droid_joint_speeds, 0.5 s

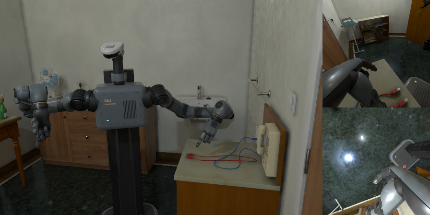R joints -33 72 56 130 -88 90 14, 396 -359 273, 89 12 -45, -45 1 -89, 41, tips 17 7 124, 27 85 125, 6 44 75, -13 40 67. L joints -43 40 50 109 -80 99 140, 224 431 114, -27 -37 -89, -90 43 9, 71, tips 17 13 122, 29 -105 124, 6 -44 75, -13 -40 67. Torso joints 610. Base. Camera 1468 11 661, -95 15 -26, 16 99 -3

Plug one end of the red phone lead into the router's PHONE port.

[0.00, 0.00, 0.00, 0.00, 0.00, 0.00, 0.00, 0.58, 0.000, 0.000, 0.000, 0.000, 0.000, 0.000, 0.000, 0.000, 0.000, 0.000, 0.000, 0.000, -0.17, -0.05, 0.09, -0.05, 0.12, 0.09, 0.40, 0.26, 0.000, 0.000, 0.000, 0.000, 0.000, 0.000, 0.000, 0.000, 0.000, 0.000, 0.000, 0.000, 0.000, 0.000, 0.000, 0.000]
